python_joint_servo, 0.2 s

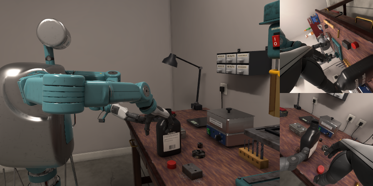R joints 110 69 -107 116 -103 41 -130, 515 -234 171, -7 34 -94, 99 17 -1, 66, tips 15 6 124, 21 87 126, 4 87 125. L joints 97 -2 -107 115 4 -84 26, 472 -126 200, 93 12 -35, -14 99 -1, 96, tips 15 10 124, 21 -103 125, 4 -104 125. Torso joints 243. Camera 296 -1017 462, 19 97 -16, 98 -21 -6
right.servo_j([1.912, 1.206, -1.862, 2.032, -1.800, 0.724, -2.262])
right.gripper.move(0.066)
right.move_thumb(0.015, 0.006, 0.124)
right.move_index(0.021, 0.087, 0.126)
right.move_middle(0.004, 0.087, 0.125)
left.servo_j([1.690, -0.028, -1.870, 2.005, 0.067, -1.460, 0.448])
left.gripper.move(0.096)
left.move_thumb(0.015, 0.010, 0.124)
left.move_index(0.021, -0.103, 0.125)
left.move_middle(0.004, -0.104, 0.125)
torso.move(0.243)

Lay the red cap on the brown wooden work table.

finish()
